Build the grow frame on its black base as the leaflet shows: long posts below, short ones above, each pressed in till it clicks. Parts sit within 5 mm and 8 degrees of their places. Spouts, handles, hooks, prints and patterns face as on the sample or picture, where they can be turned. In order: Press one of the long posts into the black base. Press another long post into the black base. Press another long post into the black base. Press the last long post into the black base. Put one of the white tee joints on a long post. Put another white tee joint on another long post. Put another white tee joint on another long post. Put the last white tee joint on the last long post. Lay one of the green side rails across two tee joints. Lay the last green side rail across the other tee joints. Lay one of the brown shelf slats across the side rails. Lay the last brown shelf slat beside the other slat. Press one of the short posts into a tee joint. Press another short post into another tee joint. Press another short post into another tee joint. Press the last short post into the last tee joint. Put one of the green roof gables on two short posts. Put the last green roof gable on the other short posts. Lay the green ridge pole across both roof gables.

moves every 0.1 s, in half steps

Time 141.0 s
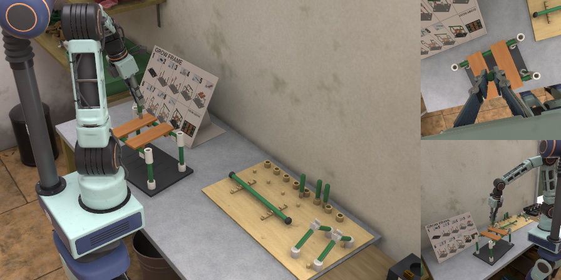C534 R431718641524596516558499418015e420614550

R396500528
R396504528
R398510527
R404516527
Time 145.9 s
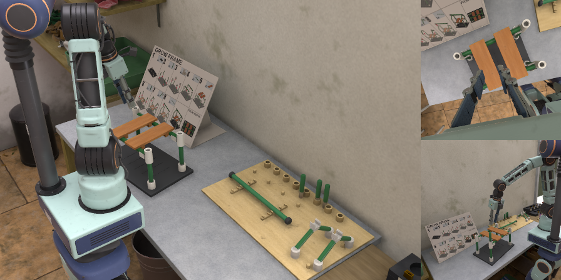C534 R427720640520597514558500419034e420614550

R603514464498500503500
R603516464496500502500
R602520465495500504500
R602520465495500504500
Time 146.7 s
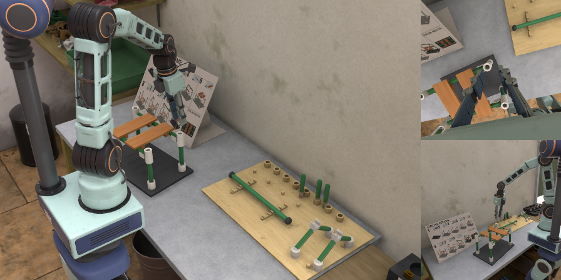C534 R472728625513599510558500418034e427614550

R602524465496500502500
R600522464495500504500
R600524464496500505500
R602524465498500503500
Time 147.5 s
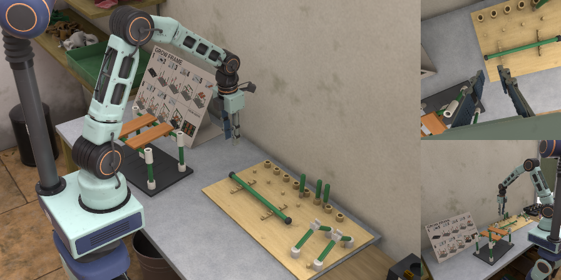C534 R517739609507600505558500418034e450622564

R599526466498500503500
R599526466499500502500
R602528465498500503500
R601528467496500502500
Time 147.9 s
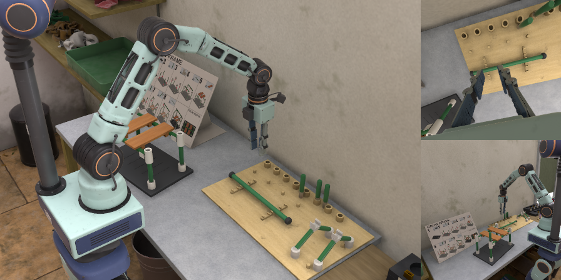C534 R539745602503600503558501419034e466632568

R602530465496500502500
R598530467498500503500
R598532467
R597532469498500499500
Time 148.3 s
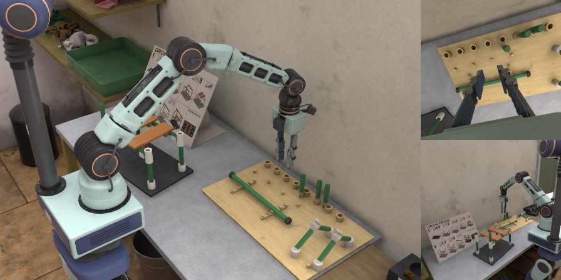C534 R561752595500600501558501419034e484647569

R582530473498500499500
R561526480
R533516489
hold
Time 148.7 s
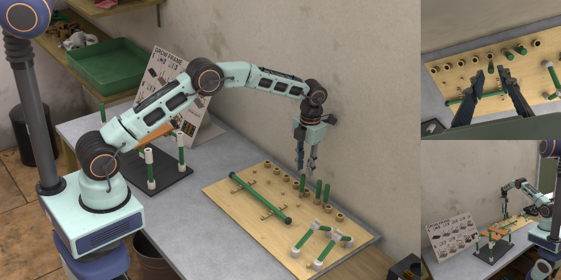C534 R575757590499600500558501419034e494660567

hold
hold
R500520500500502500500
R497538500
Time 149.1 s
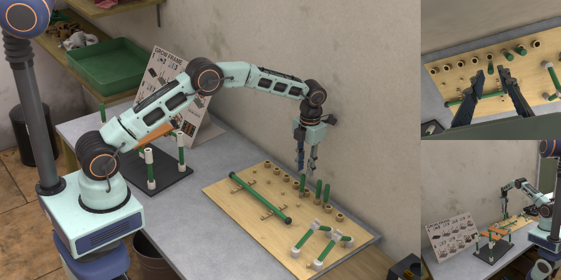C534 R574758590500600500558500418034e494661567

R496546499
R497540500
R500530500
R500522500
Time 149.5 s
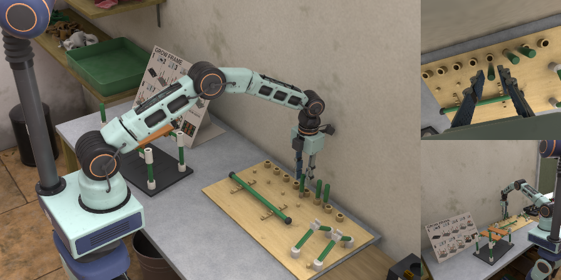C534 R574767590500600500557500418034e495664568

R500512500
hold
hold
R500500500500500500466
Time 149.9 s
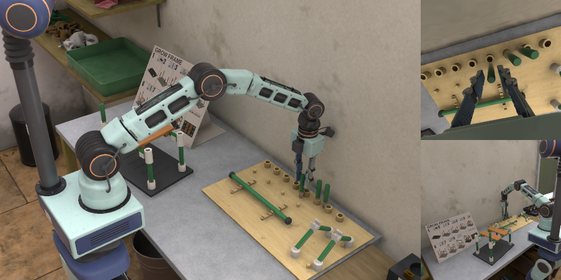C534 R574769590500600500557500418034e495664568

hold
hold
hold
hold
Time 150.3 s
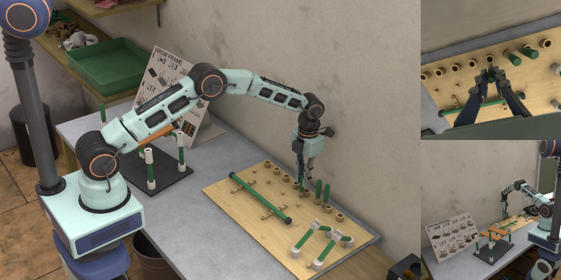C534 R574769590500600500557500418015e495664568

hold
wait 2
R492480504
R479460512
R453454527
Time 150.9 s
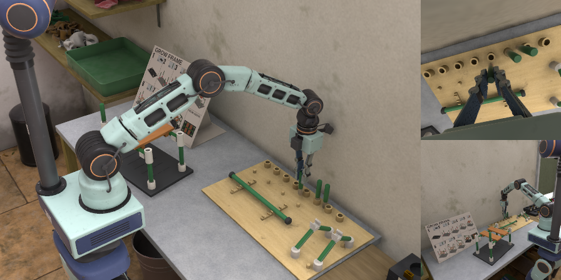C534 R572765591500600501557500418015e493661568

R428458541
R414460551
R411460551
R409464550e433446521
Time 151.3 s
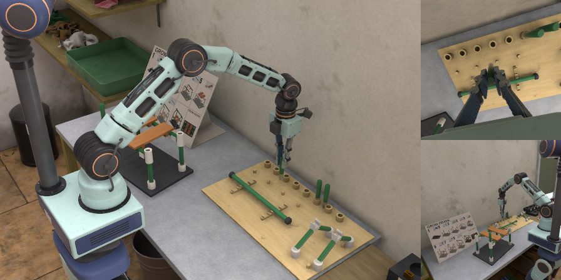C534 R555756601501600500557500418015e480646572

R407464553
R407466553
R410466553
R410468553
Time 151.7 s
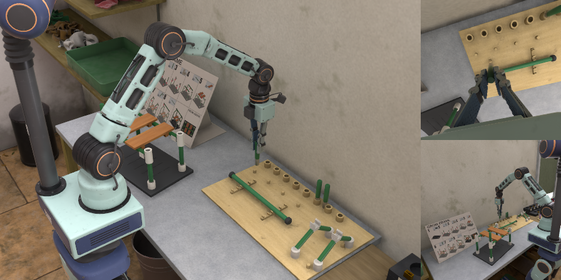C534 R534748613501600500557500418015e466636575

R408468555
R408468552
R408468552
R407468553
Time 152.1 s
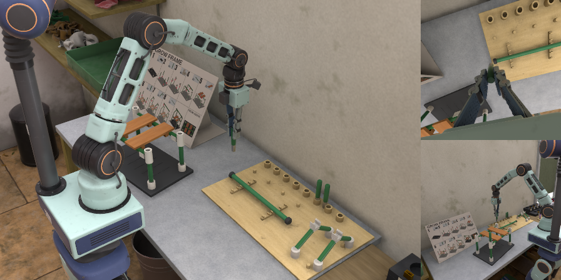C534 R514741624500600500557500418015e453629575

R408470555
R408472555
R408472555
R407472553
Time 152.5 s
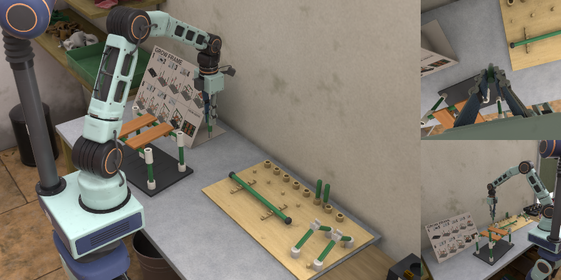C534 R493734636500600500557500418015e443625575

R410474553
R410474553
R408474555
R407476553
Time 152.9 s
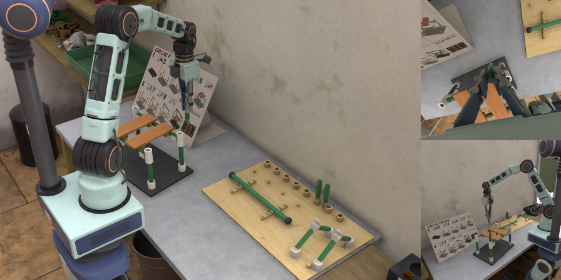C534 R473728648500600500557500418015e436624576

R407478553
R406478555501498498500
R408480555
R406482555502500501500
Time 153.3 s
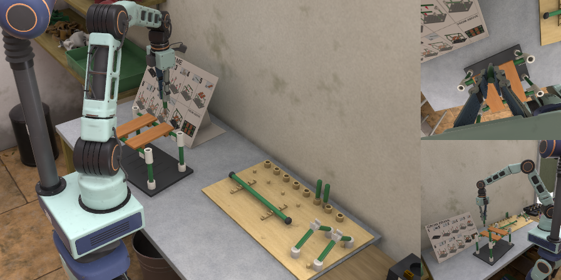C534 R452724659501600500558499419015e429625579

R406486555
R406490555e465518534
R407498553
R428512541
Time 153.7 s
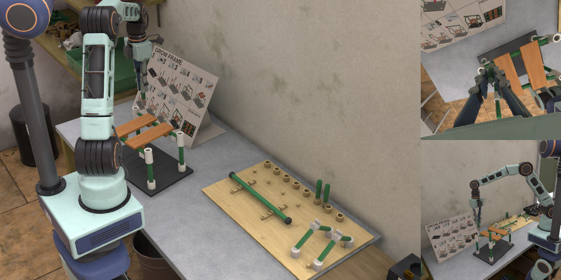C534 R431722671500600500558500418015e422629586

R452522529
R478516514
R495506504
hold
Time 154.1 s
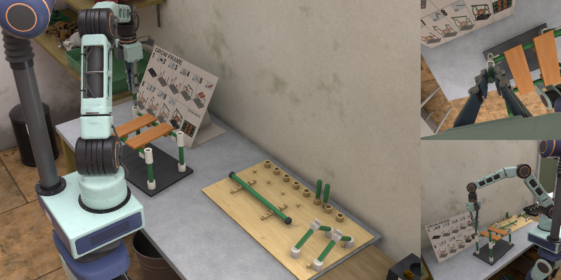C534 R425725675500600500558500418015e420631590

hold
R499514502
R496528502
R497534500
